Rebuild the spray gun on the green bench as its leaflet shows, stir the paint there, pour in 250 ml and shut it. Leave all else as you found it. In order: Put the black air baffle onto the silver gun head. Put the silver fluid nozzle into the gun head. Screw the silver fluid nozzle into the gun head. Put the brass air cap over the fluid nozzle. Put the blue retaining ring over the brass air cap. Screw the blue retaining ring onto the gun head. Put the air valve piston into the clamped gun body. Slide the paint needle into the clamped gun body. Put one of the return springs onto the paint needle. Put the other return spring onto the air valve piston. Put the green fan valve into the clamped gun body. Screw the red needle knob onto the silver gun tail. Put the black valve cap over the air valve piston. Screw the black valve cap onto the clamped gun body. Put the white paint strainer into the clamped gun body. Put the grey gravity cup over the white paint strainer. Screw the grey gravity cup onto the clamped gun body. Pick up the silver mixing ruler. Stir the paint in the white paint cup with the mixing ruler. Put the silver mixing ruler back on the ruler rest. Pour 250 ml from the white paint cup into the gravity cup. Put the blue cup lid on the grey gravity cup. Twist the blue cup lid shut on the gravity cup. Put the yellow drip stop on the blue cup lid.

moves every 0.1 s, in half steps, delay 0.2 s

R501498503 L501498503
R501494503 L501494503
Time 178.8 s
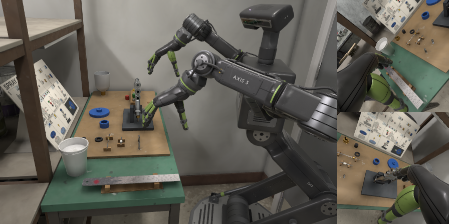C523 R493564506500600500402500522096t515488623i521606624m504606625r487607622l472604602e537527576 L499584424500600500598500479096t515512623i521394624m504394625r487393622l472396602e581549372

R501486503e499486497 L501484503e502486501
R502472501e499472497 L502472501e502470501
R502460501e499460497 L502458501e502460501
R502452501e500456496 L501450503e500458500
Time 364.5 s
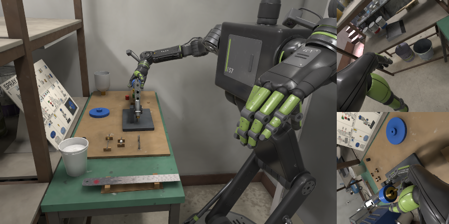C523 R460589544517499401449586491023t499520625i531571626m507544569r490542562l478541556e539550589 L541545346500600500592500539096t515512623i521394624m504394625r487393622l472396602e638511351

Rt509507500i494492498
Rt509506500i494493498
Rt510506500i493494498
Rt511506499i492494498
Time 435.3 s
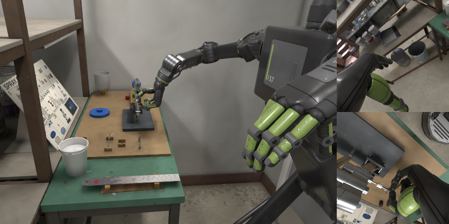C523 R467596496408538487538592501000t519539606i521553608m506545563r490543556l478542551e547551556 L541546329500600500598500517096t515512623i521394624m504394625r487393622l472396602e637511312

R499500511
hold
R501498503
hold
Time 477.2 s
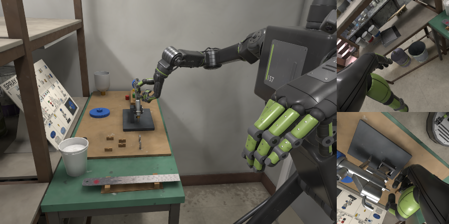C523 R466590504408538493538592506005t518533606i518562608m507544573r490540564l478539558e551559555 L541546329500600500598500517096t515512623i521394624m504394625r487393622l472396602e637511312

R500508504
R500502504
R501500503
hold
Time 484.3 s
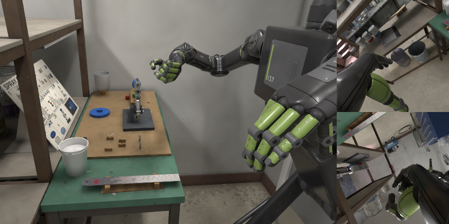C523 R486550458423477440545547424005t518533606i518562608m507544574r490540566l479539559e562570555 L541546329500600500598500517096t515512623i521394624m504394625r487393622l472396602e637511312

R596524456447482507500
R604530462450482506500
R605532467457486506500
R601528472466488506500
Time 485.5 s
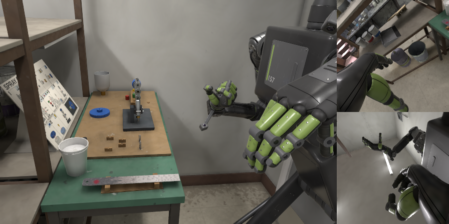C523 R533556438442430459565490425005t518533606i518562608m507544574r490540566l479539559e611603512 L542546329500600500598500517096t515512623i521394624m504394625r487393622l472396602e637511312

hold
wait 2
R496500503
hold
hold
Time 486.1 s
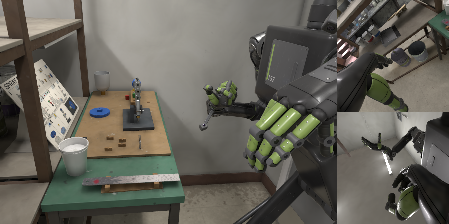C523 R533556438442430459565490425005t518533606i518562608m507544574r490540566l479539559e611602512 L542546329500600500598500517096t515512623i521394624m504394625r487393622l472396602e637511312

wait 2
Li501500500r500508501l500501501
Li502500500m501500500r500538496l502520507
Lm502500500r502563471l505552498
Li502500500r502552451l507562471
Lr502525452l505540452
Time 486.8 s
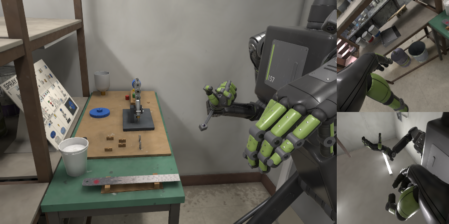C523 R533556438442430459565490425005t518533606i518562608m507544574r490540566l479539559e611603512 L542546329500600500598500517096t515512623i522395624m504394625r487408623l472401605e637511312

Lr501504474l502512464
Ll500499483
hold
Lr500500498 B500498500
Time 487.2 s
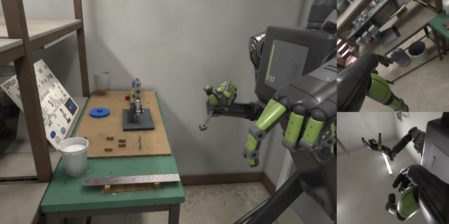C523 R533556438442430459565490425005t518533606i518562608m507544574r490540566l479539559e611603512 L542546329500600500598500517096t515512623i524395624m506394625r490460569l479462565e637511312

Ll500500499 B502491500
R498500504 Lr500500499 B505480500
B507470500
B509461500
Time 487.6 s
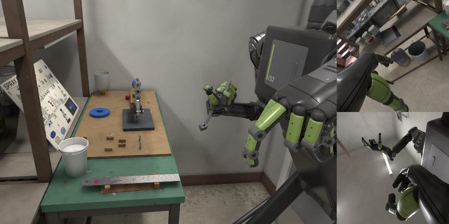C523 R533556439442430458565491425005t518533606i518562608m507544574r490540566l479539559e610603513 L542546329500600501598500517096t515512623i524395624m506394625r490460566l478461560e636511313

B511452500
B512445500
B513440500
B514436500
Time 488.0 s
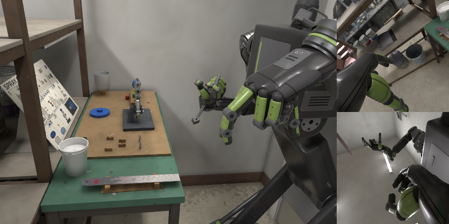C523 R526557455442430459565490425005t518533606i518562608m507544574r490540566l479539559e604602528 L535546346500600500598500517096t515512623i524395624m506394625r490460566l478461560e629511328

B515434500
B515434500
B515435501
B514437501
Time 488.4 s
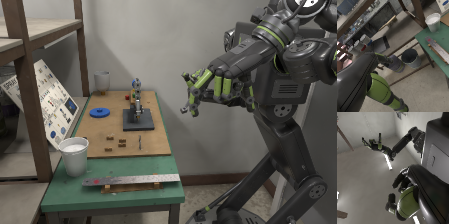C523 R515557480442430459565490425005t518533606i518562608m507544574r490540566l479539559e593603554 L524546371500600500598500517096t515512623i524395624m506394625r490460566l478461560e619511354

B513442500
B512448500
B510455500
B508464500
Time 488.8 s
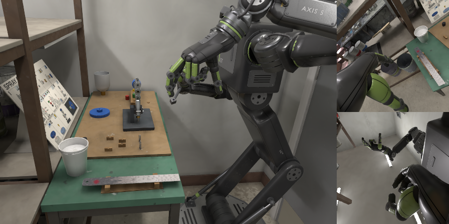C523 R504557506442430459566490425005t518533606i518562608m507544574r490540566l479539559e582603579 L513545397500600500598500518096t515512623i524395624m506394625r490460566l478461560e609511379

B506474500
B504484500
hold
hold
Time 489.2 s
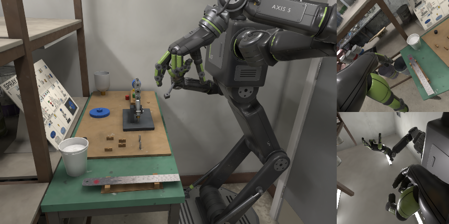C523 R497557522442430459566490425005t518533606i518562608m507544574r490540566l479539559e576603594 L507545413500600500598500518096t515512623i524395624m506394625r490460566l478461560e602511395

L501502498t500499500i500501500m500501500 B500500500
L494514513500506500500t500488501i500515501m500512500
L480528530500514500500
L460546540500518500500t500486501i500513500m500512500
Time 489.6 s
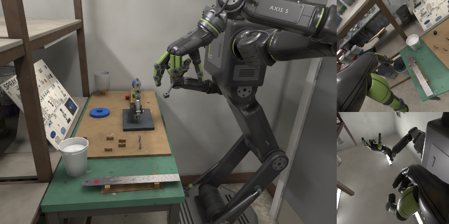C523 R497556522442430458566491425005t518533606i518562608m507544574r490540566l479539559e575603596 L506546413500600501598500518096t515512623i524395624m506394625r490460566l478461560e602511396

L445562540500518500500t500488500i500511500m500512500
L433576545500518500500t500487500i500512500m500512500
L429586554500518500500t500487500i500512500m500512500
L431588566499518502500t500488500i500512500m500512500
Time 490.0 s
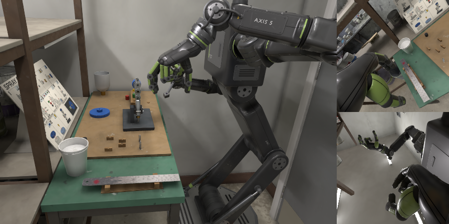C523 R497557523442430459565490425005t518533606i518562608m507544574r490540566l479539559e575603596 L499555420500600501600500506069t515496625i524413625m506410625r490460566l478461560e593516392

L438586576499518502500t500490500i500512500m500512500
L447584585499518502500t500491500i500507500m501512500
L455584591498518499500t500491500i500506500m501505500
L466580597498518499500t500497500m500505500
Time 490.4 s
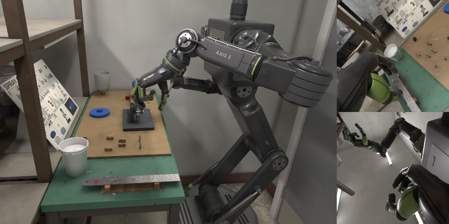C523 R497557522442430458565490425005t518533606i518562608m507544574r490540566l479539559e575603596 L485574433500600501600500492038t515481624i524429626m506426625r490460566l478461560e570539388

L473576600499518502500t500496500m500503500
L482574600499516502500t501493498i499505499m500505499r500500499l501500499
L487568598499514502500t500498500i500501500m500501500r500499500l501500500
L491556585500512500500i500499500r500500501
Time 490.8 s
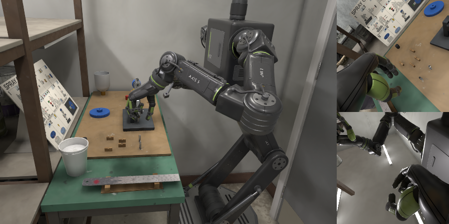C523 R497557522442430458565490425005t518533606i518562608m507544574r490540566l479539559e575603596 L477592453500600500598500478024t515474625i524435626m506434626r490460566l478461560e553559395

L493546568500512500500r500500501
L491536545
L491528527499506502500
L494516513
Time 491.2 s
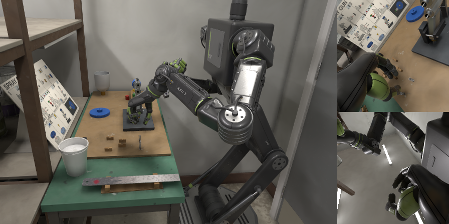C523 R497557522442430458565490425005t518533606i518562608m507544574r490540566l479539559e575603596 L474604471500600500595500469021t515472624i524435625m506435625r490460566l479461560e544572405

L497504505502502501500
hold
hold
hold
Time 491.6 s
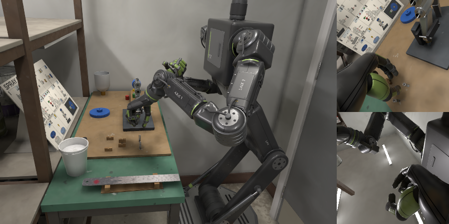C523 R497557522442430458565490425005t518533606i518562608m507544574r490540566l479539559e575603596 L473609475500600500594500466022t515472625i524435625m506435625r490460566l479461560e542575408

hold
L502496501
hold
hold
hold
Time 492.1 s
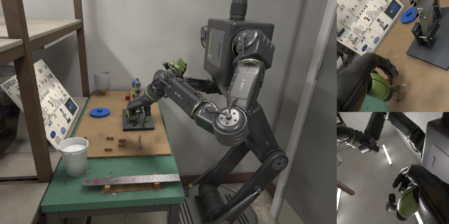C523 R497557522442430458565490425005t518533606i518562608m507544574r490540566l479539559e575603596 L473608475500600500594500466022t515472625i524435625m506435625r490460566l479461560e542575408

L502510501e500498500
L502524501499500497500e502502501
L502534501e505508503
L503540504
L501538503
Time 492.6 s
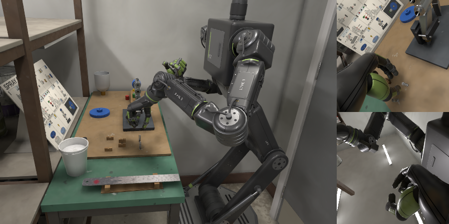C523 R497557522442430458565490425005t518533606i518562608m507544574r490540566l479539559e575603596 L473610475500600500594500466022t515472625i524435625m506435625r490460566l479461560e542575407

L502530501
L502522501500500500500
L502518501
hold
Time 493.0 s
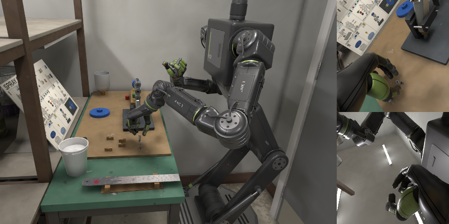C523 R497557522442430458565490425005t518533606i518562608m507544574r490540566l479539559e575603596 L473619475501600500594499466022t515472625i524435625m506435625r490460566l479461560e544577408

L500502500
hold
hold
Lt500494500i500505500m500505500
